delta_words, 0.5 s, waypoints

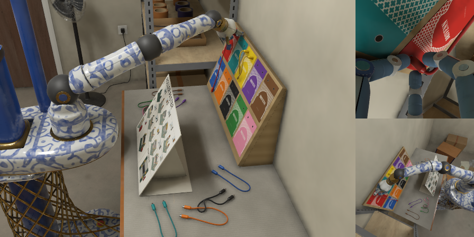R 259 630 1588, 49 52 70, -82 1 57, 19, tips 0 -15 144, 16 11 148, -16 10 148. Base. Camera 963, 0 57 82, 100 1 0

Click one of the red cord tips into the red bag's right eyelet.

R left 7 down 3 away 4 tipnear 8 cw 27 tipright 15 open 7t500490504i500500500m500500500 B500500500
